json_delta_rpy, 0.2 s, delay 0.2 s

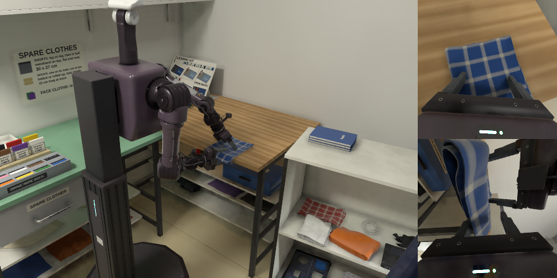R 522 -125 802, 94 -34 -3, 3 -1 100, 60. L 613 -78 819, 53 -18 -83, -33 -94 0, 96. Base. Camera -735 -1106 1661, 68 59 -43, 67 -75 2

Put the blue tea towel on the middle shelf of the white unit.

{"right": {"position": {"x": -4.9, "y": 0.8, "z": -0.9}}}
